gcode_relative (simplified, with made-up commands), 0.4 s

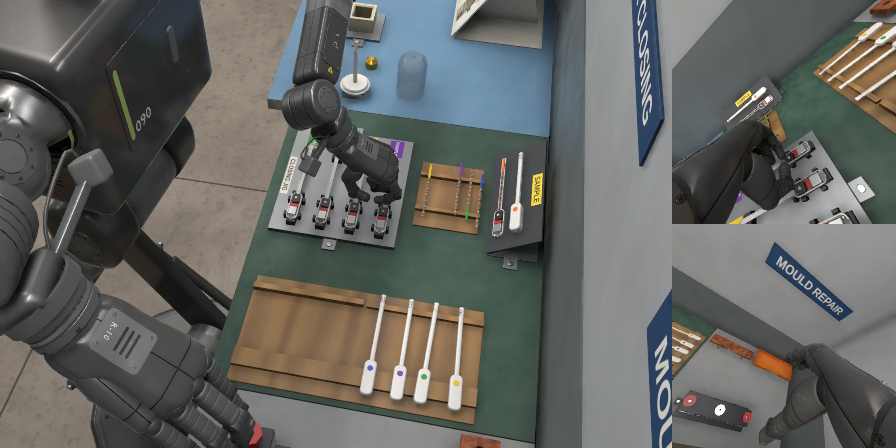R 310 -383 494, 0 0 -100, 100 0 0, 96, tips 15 -12 123, 21 106 124, 4 106 125, -13 107 122, -28 104 102. L 288 217 49, 0 0 -100, -99 -17 0, 0, tips 18 -37 106, 18 -57 108, 6 -43 74, -10 -40 67, -21 -39 59. Base. Camera 532 -590 1102, -22 56 -80, 93 36 0

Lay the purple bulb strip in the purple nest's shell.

T1 G91 G1 X0.0 Y0.1 Z0.0
T2 G91 G1 X59.2 Y64.5 Z2.5 A0.4 B-2.2 C1.4 S4.2
T2 M100 (thumb) 0.0 1.0 0.0
